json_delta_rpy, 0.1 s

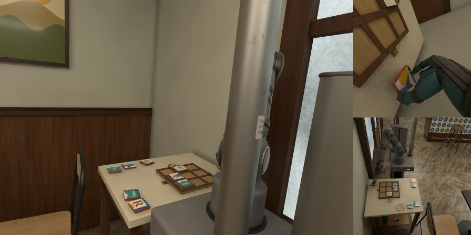R 377 -284 50, -6 -40 -92, 99 -13 0, 33, tips 13 8 105, 12 71 105, 6 37 54. Base. Camera -251 393 405, 84 -52 -15, -52 -85 8

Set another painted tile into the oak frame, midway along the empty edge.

{"arm": {"position": {"x": 2.0, "y": 3.7, "z": 2.1}, "rotation": {"roll": 0.0, "pitch": 0.0, "yaw": -3.1}, "grip": 0.23}}
